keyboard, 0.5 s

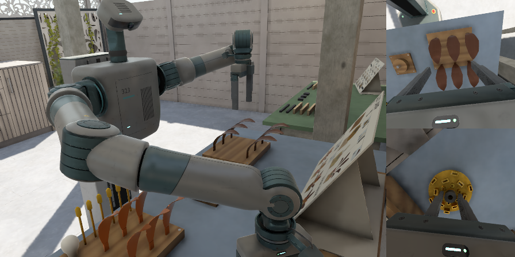R 126 535 419, 0 100 0, -96 0 -28, 45. L 191 331 1189, 0 100 0, 55 0 83, 128. Base. Camera 578, -2 34 94, 100 5 0

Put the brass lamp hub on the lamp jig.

R> a1 r25 x20
